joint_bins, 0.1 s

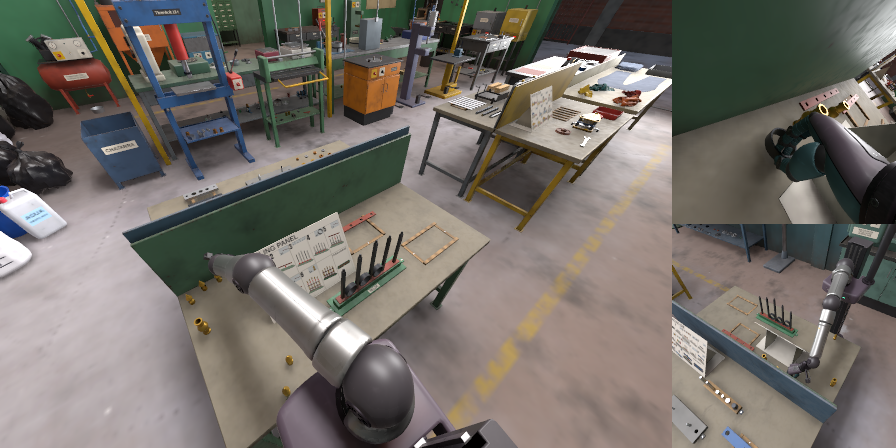R joints -18 94 2 34 -49 51 104, 737 118 47, 0 1 -100, 59 -81 0, 2, tips 15 39 124, 23 55 125, 6 56 125, -10 42 56, -22 42 51. Torso joints 837. Base. Head -31 45. Camera 14 113 965, 60 -37 -71, -52 -86 0

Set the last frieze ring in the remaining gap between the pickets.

128 117 128 138 129 129 127 0 127 129 128 128 128 128 128 127 127 128 128 128 128 128 128 128 128 128 128 128 128
